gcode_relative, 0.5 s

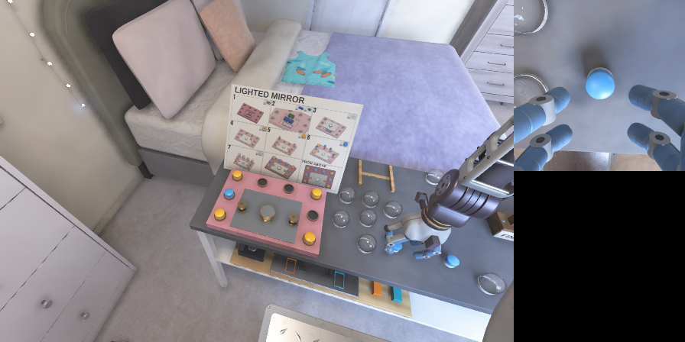R 601 -101 54, 0 0 -100, 8 -100 0, 48, tips 18 -32 147, 18 32 146, -18 33 146, -18 -33 146. Base. Camera 247 211 672, 62 18 -76, 28 -96 0

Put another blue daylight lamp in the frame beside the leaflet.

G91 G1 X-0.1 Y-0.2 Z-27.0 A0.0 B0.0 C0.0 S15.0
M100 (thumb) 0.0 12.7 0.1
M100 (index) 0.0 -12.3 0.1
M100 (middle) 0.0 -13.4 0.0
M100 (ring) 0.0 13.4 0.0
